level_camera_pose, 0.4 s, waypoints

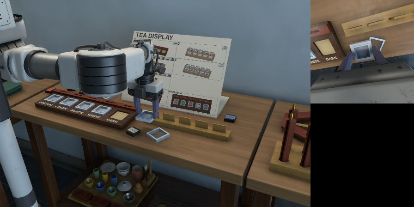R -50 504 905, 0 100 0, 89 0 -46, 57. Base. Camera 1377, -2 46 89, 100 4 0
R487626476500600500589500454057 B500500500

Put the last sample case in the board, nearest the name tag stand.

R467626491500600500589500455048
